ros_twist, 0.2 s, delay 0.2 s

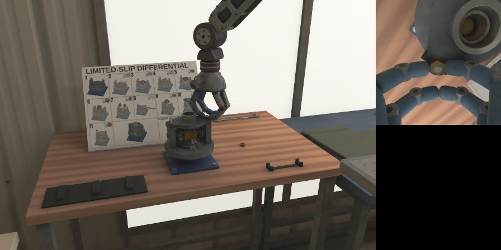R 678 416 139, 0 0 -100, 77 64 0, 16, tips 18 -17 131, 18 15 131, -18 7 131, -18 -7 131. Base. Camera -239 705 496, 90 -21 -37, -24 -97 -2

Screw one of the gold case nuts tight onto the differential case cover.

twist: {linear: {x: 0.000, y: 0.000, z: 0.000}, angular: {x: 0.00, y: 0.00, z: 0.00}}
gripper: {position: 0.000}
thumb: {thumb_x: 0.000, thumb_y: 0.038, thumb_z: -0.028}
index: {index_x: 0.000, index_y: -0.058, index_z: -0.048}
middle: {middle_x: 0.000, middle_y: -0.055, middle_z: -0.046}
ring: {ring_x: 0.000, ring_y: 0.055, ring_z: -0.048}
cmd_vel: {linear: {x: 0.000, y: 0.000}, angular: {z: 0.00}}
